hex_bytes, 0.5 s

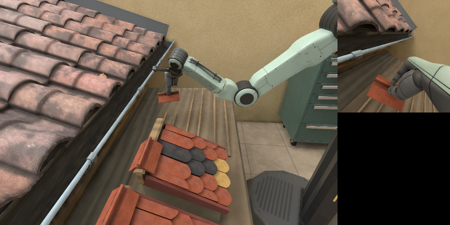R -49 461 901, -18 98 3, -3 -3 100, 0, tips 19 44 149, 22 68 151, 8 54 76, -13 52 67. Base. Camera 1468, -6 55 83, 99 10 0

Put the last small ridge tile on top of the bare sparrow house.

92F3A25828CC82237FFFF800800800800800800800800800800800800800800800
